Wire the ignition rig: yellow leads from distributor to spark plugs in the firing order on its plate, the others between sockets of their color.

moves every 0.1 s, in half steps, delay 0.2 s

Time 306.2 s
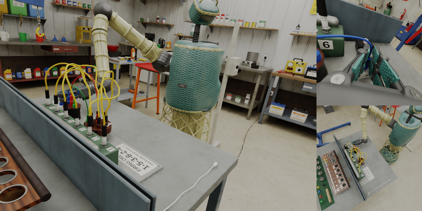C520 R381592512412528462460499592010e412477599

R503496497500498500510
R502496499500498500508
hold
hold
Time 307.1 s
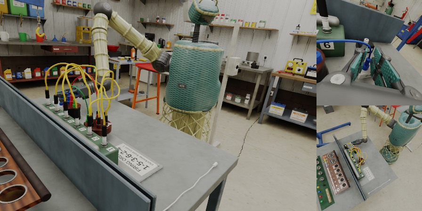C520 R381591512412529461459499591018e412476600

R533488515
R546484520500502502503
R560478526
R571472528500500498500
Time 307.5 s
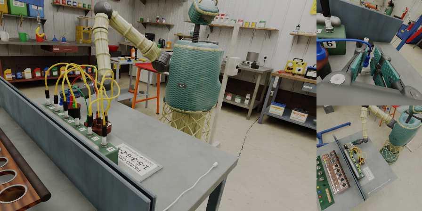C520 R385590514413529461459499591018e412474601

R584470526501500494500
R592470519505500489504
R601478501512500478500
R609484485515502467503
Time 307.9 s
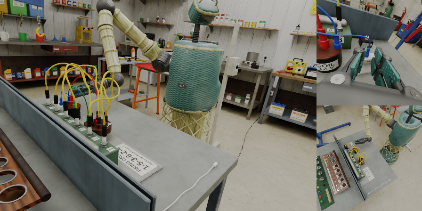C520 R400585520413531462460500591021e416469602

R617488470520500455500
R623490461523500450503
R624490459524500446500e517482498
R625490456522498446500e506496493
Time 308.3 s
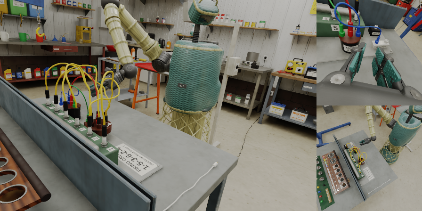C520 R423581517422553467460499592028e423461604

R623492453522498446500e501508482
R623494449522498448503e497520464
R618498441521498452500e495530447
R614502434520498455500e496538433
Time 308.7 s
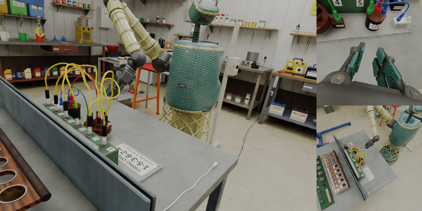C520 R450579508449583478460499591031e426459601

R611506427517498457500e499546421
R611506423517498459500e501552416
R607508422516498461500e504560412
R607508422516500461500e506566411
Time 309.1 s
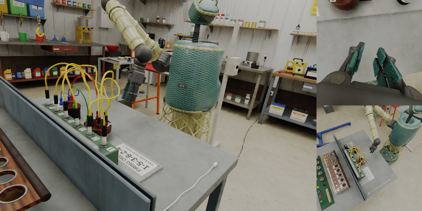C520 R474579495479597492459499591034e426465586

R607508422516500461500e511570410
R607508422516498461500e515574409
R607508422516498461500e521580410
R607508422516500463500e527584412
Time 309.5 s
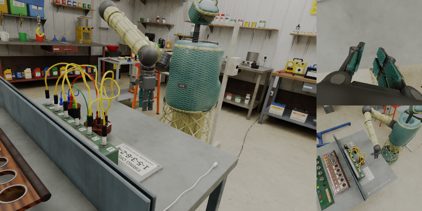C520 R497581478506600505458499591034e429478567

R607508422514500462500e533588411
R605508420514498462500e541590413
R602510417515498467500e553592414
R598514414514500469500e564592417
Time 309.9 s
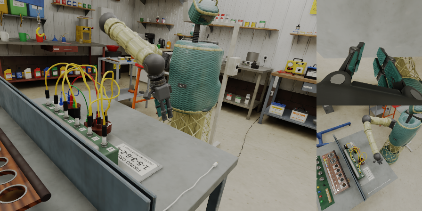C520 R520582462533593517457499590034e435495547

R595516411511500472500e576590420
R591518410509500473500e588588421
R589520409508500475500e597590428
R584526412510500478500e607588437
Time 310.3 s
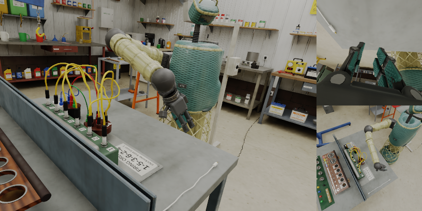C520 R541585443552581527455499589034e449515528

R577534427509500482500e607584447
R567540441506500483500
R555544456503500486500
R541544467502502490500
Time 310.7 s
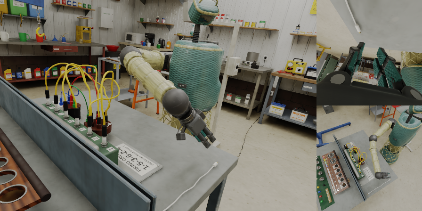C520 R558590425564569534454499589034e472533514

R528536478502502492500
R516522487
R507510496500500498500
hold
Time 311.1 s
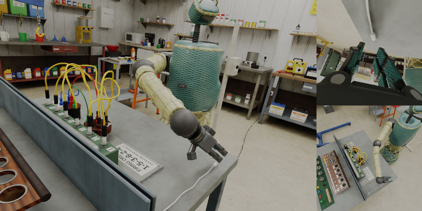C520 R568599418569562536454500589034e488545509

hold
hold
R501510502500500500495
R503520505500498500493
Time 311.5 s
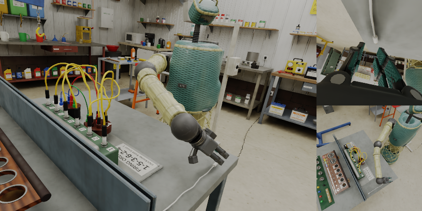C520 R569600417570562537454500589034e489547509

R501526502
R500524500
R500520500
R502514500
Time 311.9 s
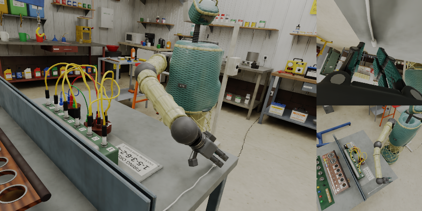C520 R569604418569562537453500588034e490549509

R502508500
hold
hold
R502506500500500500473
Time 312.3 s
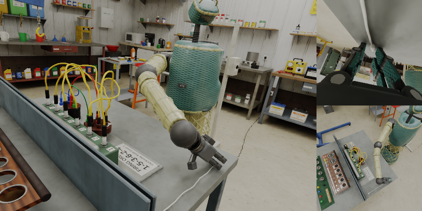C520 R569606418569562537453500588027e491550508

hold
hold
hold
hold
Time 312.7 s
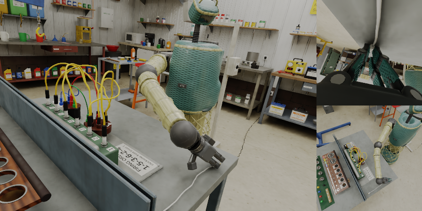C520 R569607418569562537453500588010e491550508

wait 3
R502494500
R502480500
R500462502e489482501
R500452502e489480503
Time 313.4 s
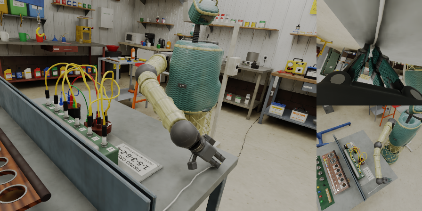C520 R569606417569562537453500588010e491550508

R500468500
R500490500
R500500500500500500500
R500500500
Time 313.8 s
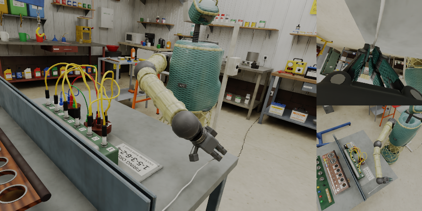C520 R569598418569562537453500588010e489546509

hold
R500498502
R496488507500498502500
R492476516497494503500
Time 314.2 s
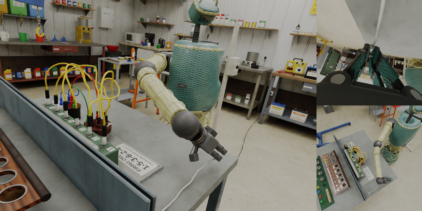C520 R569598418569562537453500588010e489546509

R481466532494492507500
R473462549494490509500
R462470569496490509500
R453484585496490509500e402448537
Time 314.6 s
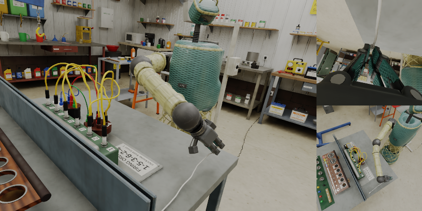C520 R566593423565566538449501586010e484540510

R444496597494490509500e391454546
R440502604496490507500e393458553
R439506610496490507500e402460553
R441508611496490507500e407462559
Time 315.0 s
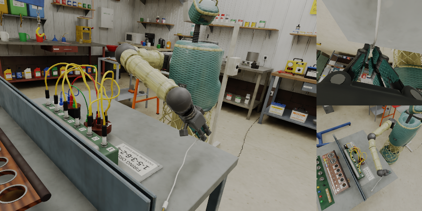C520 R556591442558572539443501582010e463528518

R439510608496490507500e414466561
R435508607496490507500e418470564
R429506602494490509500e421468568
R423504598494490509500e424470571
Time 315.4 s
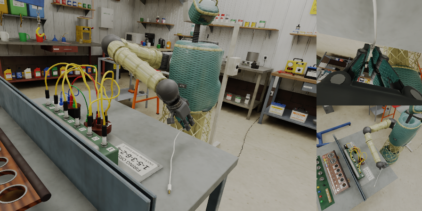C520 R543592466551576539438501578010e442520532

R418502595494490509500e426468578
R413500589494492509500e430470581
R409498588494492509500e433474586
R410496586494492509500e436476591
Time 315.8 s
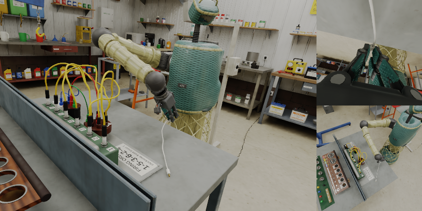C520 R526593487544581538433502574010e425513548

R410498586494492509500e436480595
R408498586493492511500e439484600
R408498586493492511500e442488605
R409498588494492509500e445494610
